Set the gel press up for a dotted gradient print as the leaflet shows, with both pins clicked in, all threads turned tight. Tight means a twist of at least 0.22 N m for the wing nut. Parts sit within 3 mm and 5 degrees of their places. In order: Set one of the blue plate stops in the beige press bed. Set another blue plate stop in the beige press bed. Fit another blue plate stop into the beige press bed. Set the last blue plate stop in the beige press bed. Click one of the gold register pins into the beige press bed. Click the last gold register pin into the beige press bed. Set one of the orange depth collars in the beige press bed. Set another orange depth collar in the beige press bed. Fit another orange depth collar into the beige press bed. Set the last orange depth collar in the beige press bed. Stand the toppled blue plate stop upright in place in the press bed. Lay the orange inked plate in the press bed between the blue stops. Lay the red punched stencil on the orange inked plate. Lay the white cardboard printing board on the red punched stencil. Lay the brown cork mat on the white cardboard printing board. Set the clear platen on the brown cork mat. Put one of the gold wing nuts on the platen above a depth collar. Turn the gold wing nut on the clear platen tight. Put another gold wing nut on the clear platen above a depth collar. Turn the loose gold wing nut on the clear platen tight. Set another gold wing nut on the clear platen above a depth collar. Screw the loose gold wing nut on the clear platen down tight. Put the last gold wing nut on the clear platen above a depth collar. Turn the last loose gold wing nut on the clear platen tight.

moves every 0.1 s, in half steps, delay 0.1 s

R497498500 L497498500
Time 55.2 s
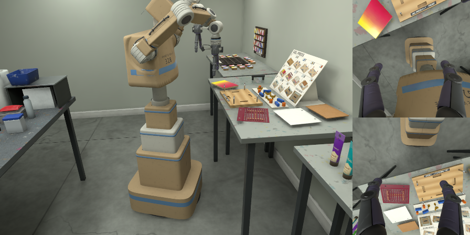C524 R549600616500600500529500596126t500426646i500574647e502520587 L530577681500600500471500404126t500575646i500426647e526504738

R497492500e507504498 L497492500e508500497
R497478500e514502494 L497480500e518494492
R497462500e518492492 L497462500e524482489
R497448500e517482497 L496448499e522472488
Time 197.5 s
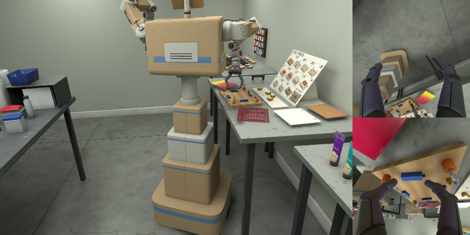C524 R590647679484587453595500468061t500461646i500538647e614549672 L446582759500600500547500588126t500575646i500426647e419505712

R503510497
hold
Ri500501500
hold
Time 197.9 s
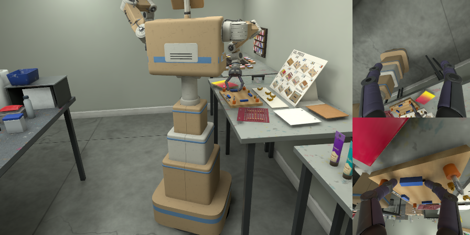C524 R590650679484587453595500468061t500461646i500538646e614552672 L446582759500600500547500588126t500575646i500426647e419505712

Rt500505500i500495500
hold
hold
Rt500505500i500495500
Ri500495500
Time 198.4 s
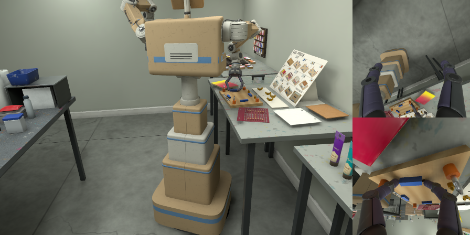C524 R590650679485587453595500468054t500465646i500535646e614552672 L446582759500600500547500588126t500575646i500426647e419505712

Rt500505500i500495500
Rt500501500i500499500
Rt500503499i500495499
Rt500506499i500490498
Rt500509498i500486497
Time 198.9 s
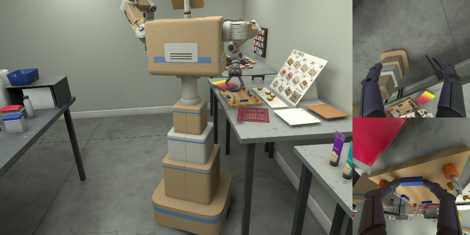C524 R590650679485587453595500468048t500468646i500533646e614552672 L446582759500600500547500588126t500575646i500426647e419505712

hold
Rt500509498i500486497
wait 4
R500498494
hold
hold
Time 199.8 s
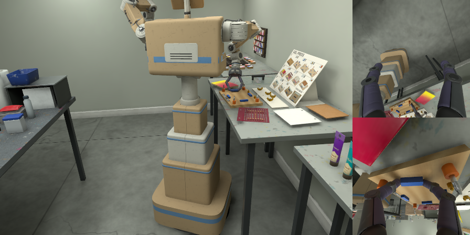C524 R590650679484587453595500468046t500469646i500532646e614552672 L446582759500600500547500588126t500575646i500426647e419505712

hold
R500486497
R500472497
R501458496506500500500
R503450494511500497500
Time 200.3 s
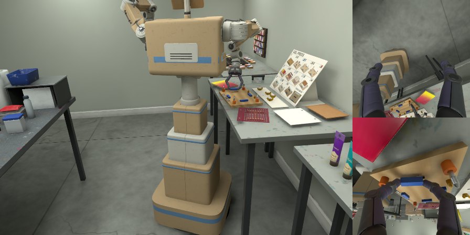C524 R590647679484587454595500468046t500469646i500532646e615551671 L446582759500600500547500588126t500575646i500426647e419505712

R501456493520500494500
R500466494528502490500
R500474494532502489500
R500476494534500490500
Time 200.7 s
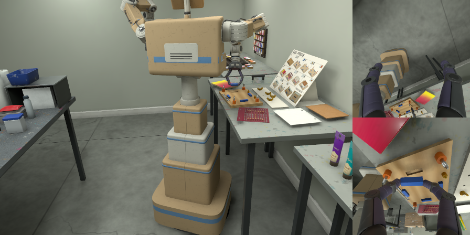C524 R590639679489594468595500467046t500469646i500532646e623543666 L446582759500600500547500588126t500575646i500426647e419505712

R498478493534500490500
R498478493532500489500
R500478494529500492500
R498482496525500493500
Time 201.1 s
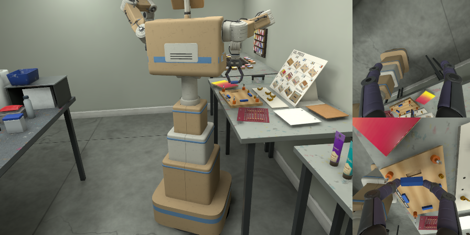C524 R590635678497600491595500468046t500469646i500532646e630538659 L447582759500600500547500588126t500575646i500426647e419505712

R498488496515500495500
hold
hold
hold
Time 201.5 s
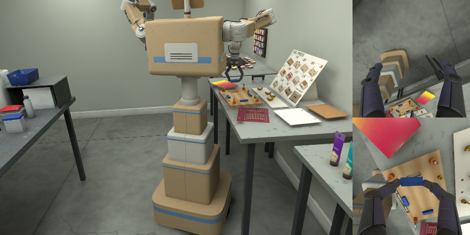C524 R590634679499600501595501468046t500469646i500532646e631536657 L446582759500600500547500588126t500575646i500426647e419505712

hold
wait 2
R500498500500514500500
R499498501500528500500
R499498501500536500500
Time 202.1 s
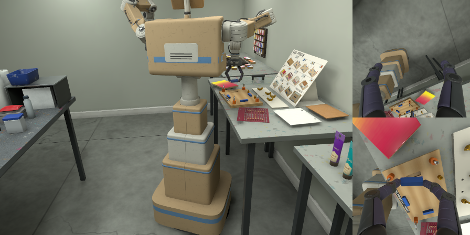C524 R590634679499600500593501465046t500469646i500532646e631537657 L447582759500600500547500588126t500575646i500426647e419505712

R497498503500538500500
R497498503500540500500
R497496503500538500500
R497496503500538500500e496496504
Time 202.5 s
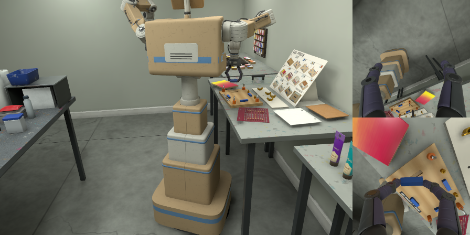C524 R589634680500600500581501441046t500469646i500532646e631537658 L447582759500600500547500588126t500575646i500426647e419505712

R497496503500538500500
R499496504500540500500
R497498503500540500500
R497498503500538500500
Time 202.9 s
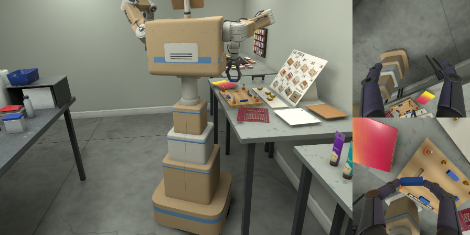C524 R589633681500600500561500421046t500469646i500532646e630537659 L446582759500600500547500588126t500575646i500426647e419505712

R497498503500538500500
R499496501500538500500
R499496501501538501500
R497496503501538501500
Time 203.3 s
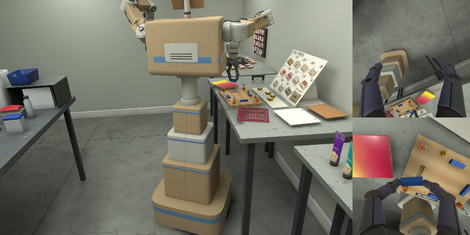C524 R588633682500600500537500407046t500469646i500532646e630538660 L446582759500600500547500588126t500575646i500426647e419505712

R497498503500538500500
R497498503500538500500
R497498503500538500500
R497496503500538500500e495498506
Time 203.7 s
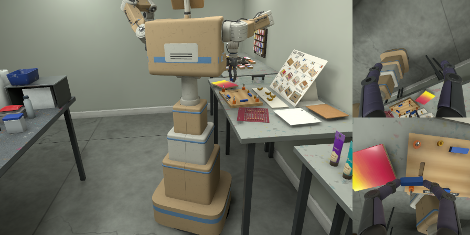C524 R588633683499600500511501401046t500469646i500532646e629539660 L446582759500600500547500588126t500575646i500426647e419505712

R497496503500540500500
R497496503500538500500
R499498501500538500500
R499498504500538500500
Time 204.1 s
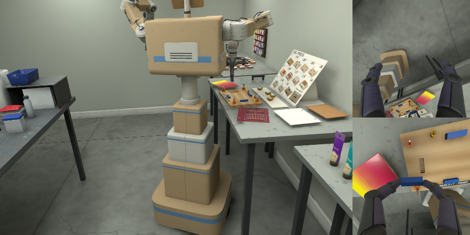C524 R587633684500600500483500401046t500469646i500532646e629539661 L446582759500600500547500588126t500575646i500426647e419505713

R499498504500538500500
R497498503500538500500
R497496500500538500500
R499496501500538500500
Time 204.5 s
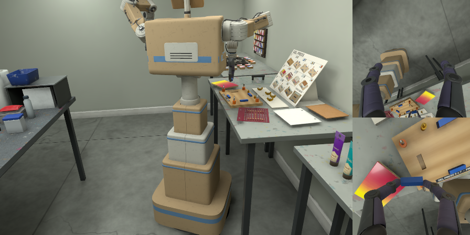C524 R587633686500600500457500410046t500469646i500532646e628540661 L446582759500600500547500588126t500575646i500426647e419505713

R497498503500538500500
R497498503500538500500
R497498503501538501500e494496503
R497496503501538501500
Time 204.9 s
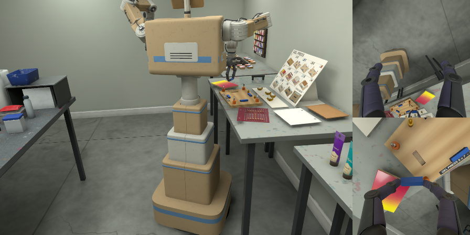C524 R586633687500600500434500425046t500469646i500532646e627541662 L446582759500600500547500588126t500575646i500426647e419505713

R497496503500538500500e492484506
R497496503500538500500
R497498503500538500500
R499498501500538500500
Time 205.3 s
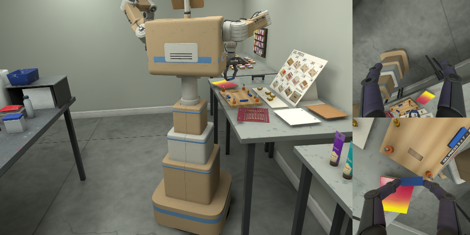C524 R585633688500600501416500446046t500469646i500532646e626538663 L446582759500600500547500588126t500575646i500426647e419505712

R500498503500538500500
R499498504500538500500
R497498503500538500500
R496498502500538500500
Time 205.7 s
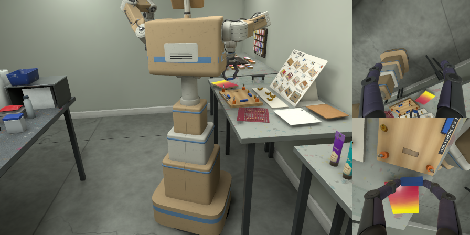C524 R585633689500600500404500471046t500469646i500532646e626540663 L446582759500600500547500588126t500575646i500426647e419505712

R497498503501538501500e499498501
R497496503501538501500
R499496501500538500500e493492505
R499496501500540500500e488488508
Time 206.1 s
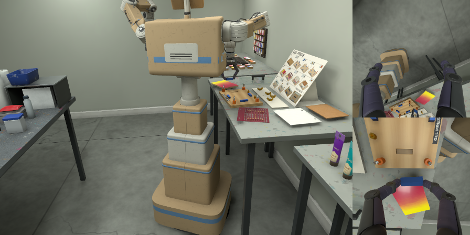C524 R584633690500600501400500498046t500469646i500532646e625540664 L446582759500600500547500588126t500575646i500426647e419505712

R499498504500540500500
R499498504500538500500
R499498501500538500500
R499498501500538500500
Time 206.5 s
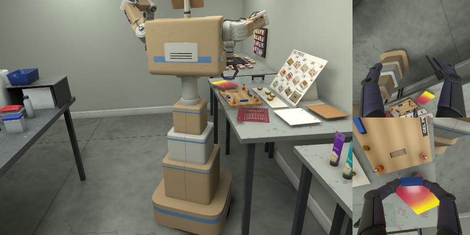C524 R584632691500600500403500526046t500469646i500532646e624538665 L446582759500600500547500588126t500575646i500426647e419505713

R497498503501538501500
R497498503501538501500
R499498501500538500500
R499498501500536500500
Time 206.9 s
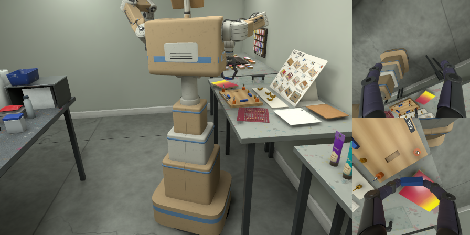C524 R583632692500600501414499551046t500469646i500532646e623540665 L446582759500600500547500588126t500575646i500426647e419505712

R499498501500530500500e493500505
R499496501500518500500
hold
hold
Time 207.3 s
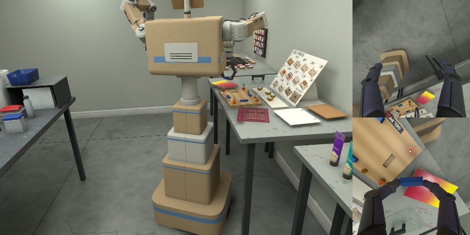C524 R583633693500600500427500568046t500469646i500532646e623540666 L446582759500600500547500588126t500575646i500426647e419505712

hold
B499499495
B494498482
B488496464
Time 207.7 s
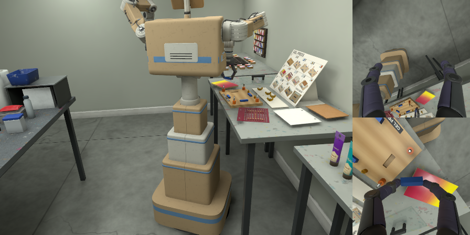C524 R583632693500600500427500568046t500469646i500532646e623540665 L447582760500600500548500588126t500575646i500426647e419505713

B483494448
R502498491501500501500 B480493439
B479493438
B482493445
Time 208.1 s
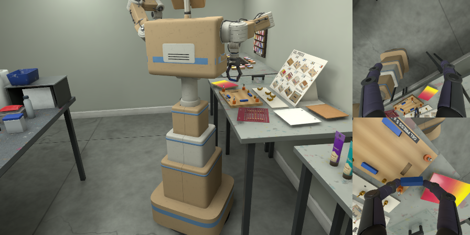C524 R590632676500600501437499577046t500469646i500532646e627540643 L465582760500600500559500581126t500575646i500426647e431505717

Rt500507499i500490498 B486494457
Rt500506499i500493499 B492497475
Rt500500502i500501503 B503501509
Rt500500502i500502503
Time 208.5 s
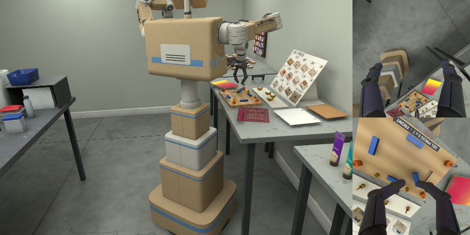C524 R595633659499600501447499585020t500480644i500517643e627540623 L481582758500600500568500573126t500575646i500426647e442505720

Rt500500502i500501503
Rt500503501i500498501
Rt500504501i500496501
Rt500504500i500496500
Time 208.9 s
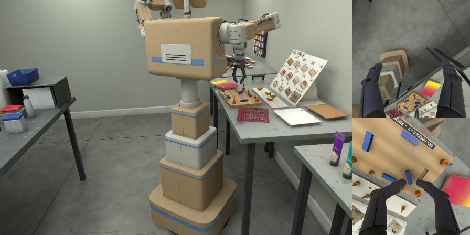C524 R594633664500600500444499583021t500481646i500518646e627540627 L477582760500600500566500575126t500575646i500426647e440505720

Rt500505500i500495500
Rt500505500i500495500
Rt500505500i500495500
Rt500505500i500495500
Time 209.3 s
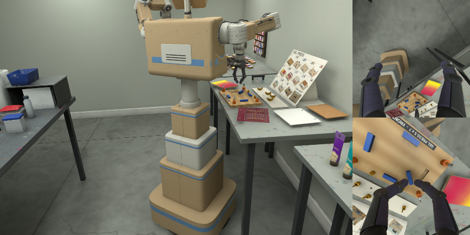C524 R594633663500600501444499583010t500486646i500513647e627540628 L477582759500600500566500575126t500575646i500426647e440505720

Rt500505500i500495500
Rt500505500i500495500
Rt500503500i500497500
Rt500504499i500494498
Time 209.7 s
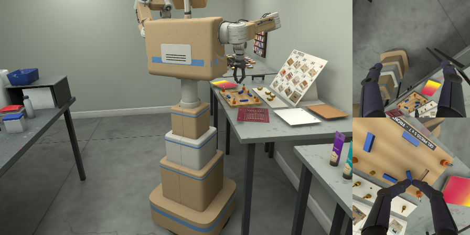C524 R594632663500600501444499583000t500492646i500508647e627540627 L477582759500600500566500575126t500575646i500426647e440505720

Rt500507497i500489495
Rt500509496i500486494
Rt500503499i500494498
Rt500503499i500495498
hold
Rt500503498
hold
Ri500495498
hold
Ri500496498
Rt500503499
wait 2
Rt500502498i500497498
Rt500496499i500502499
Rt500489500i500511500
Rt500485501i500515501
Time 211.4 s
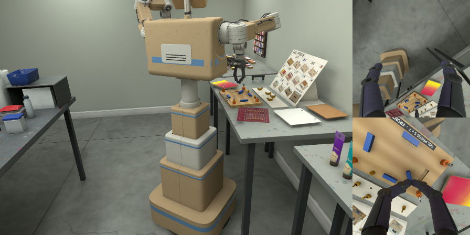C524 R594632663500600501444499583000t500492645i500507646e627540628 L477582759500600500566500575126t500575646i500426647e440505720

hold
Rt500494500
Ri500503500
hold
